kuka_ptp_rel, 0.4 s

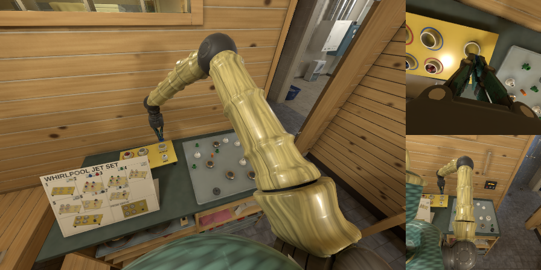R joints 120 4 30 77 -35 -53 41, 873 -23 176, 0 0 -100, -10 -100 0, 6. Torso joints 715. Base. Head -22 40. Camera 129 -32 753, 71 -28 -64, -37 -93 0

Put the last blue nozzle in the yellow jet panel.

PTP_REL {A1 -3.23, A2 -7.05, A3 2.27, A4 -7.51, A5 1.88, A6 -2.83, A7 2.78}
GRIP(0.0)
